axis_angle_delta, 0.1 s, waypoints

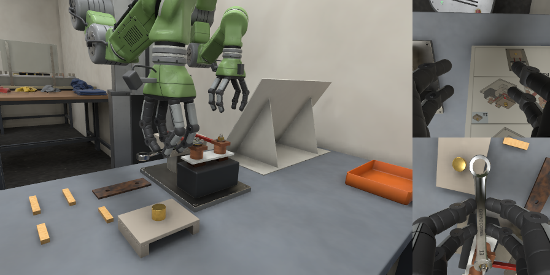R 514 -111 133, 0 0 -100, -89 -45 0, 7, tips 18 -12 146, 18 12 146, -18 12 146, -18 -13 146. L 259 179 169, 0 0 -100, -20 98 0, 71, tips 18 44 147, 18 -43 146, -18 -44 147, -18 44 146. Base. Camera 948 -262 271, -86 45 -25, 46 89 5

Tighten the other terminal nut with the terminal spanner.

right position: -1.6 -0.9 0.0; rotation: 0.00 0.00 -1.00 9.4; gripper: 0.0; thumb: 0.0 1.2 -0.6; index: 0.0 -1.6 -0.8; middle: 0.1 -1.7 -0.8; ring: 0.1 1.8 -0.8
left position: 0.0 0.0 0.0; rotation: 0.08 -0.25 0.97 0.4; gripper: 7.2; thumb: 0.0 0.0 0.0; index: 0.0 0.0 0.0; middle: 0.0 0.0 0.0; ring: 0.0 0.1 0.0
base: 0.0 0.0 -0.1
